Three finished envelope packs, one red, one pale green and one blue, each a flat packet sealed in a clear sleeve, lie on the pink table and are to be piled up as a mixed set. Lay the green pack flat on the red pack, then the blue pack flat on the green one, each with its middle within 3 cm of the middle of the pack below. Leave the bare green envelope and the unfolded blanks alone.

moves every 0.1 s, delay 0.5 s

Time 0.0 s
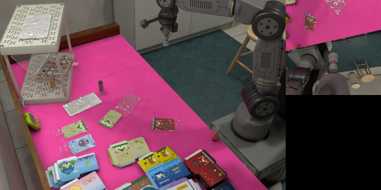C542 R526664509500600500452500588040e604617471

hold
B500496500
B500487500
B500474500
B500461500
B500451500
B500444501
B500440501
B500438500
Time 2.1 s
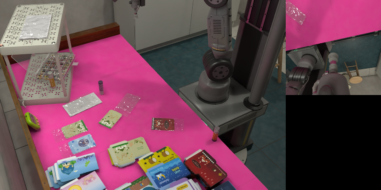C542 R495664565500600500452500588040e574617527

R486512478500503500500
R480517468500504500500
R477521463500505500500
R476522460500506500500
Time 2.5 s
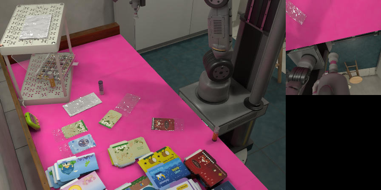C542 R496664565500600500452500588040e574617527

R475522460500507500500
R475522460500506501500
R475522460500506501500
R476522460499506500500
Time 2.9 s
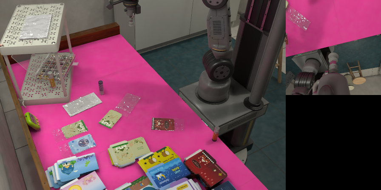C542 R489670554500600500456500590040e572617525

R476522461499506500500
R476522460500506500500
R476522460500506500500
R475522460500506501500
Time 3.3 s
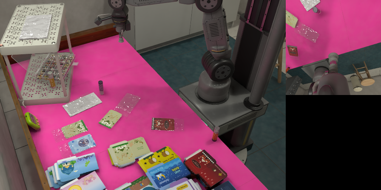C542 R478680536500600501465499594040e565619522

R475522461500506501500
R476522461500506501500
R476523460499506500500
R476522460499506500500
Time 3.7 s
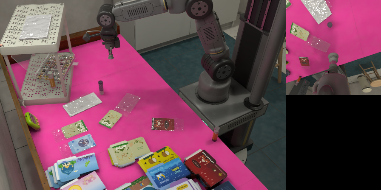C542 R467689519501600500474500597040e554623517

R475523461500506501500
R476523461500506501500
R476525461500506500500
R477526462500506500500
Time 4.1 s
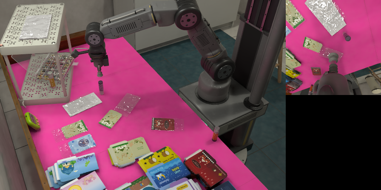C542 R456699501500600500483500599040e543630509

R478528463499506501500
R478528466499506501500
R480528469500505501500
R485524475500504501500
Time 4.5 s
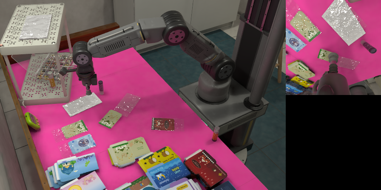C542 R445709484500600500493500600040e531641501

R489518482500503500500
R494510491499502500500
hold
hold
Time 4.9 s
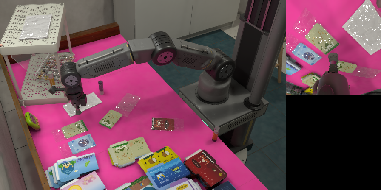C542 R436721468500600500502500600040e520658493

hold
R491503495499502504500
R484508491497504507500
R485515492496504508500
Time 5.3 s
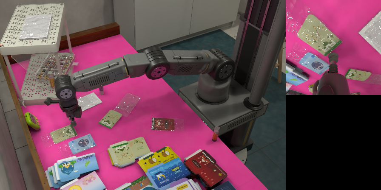C542 R432728461500600500506500600040e514673490

R490517494496504508500
R495515496498503506500
R498510499499501502460
R499505500
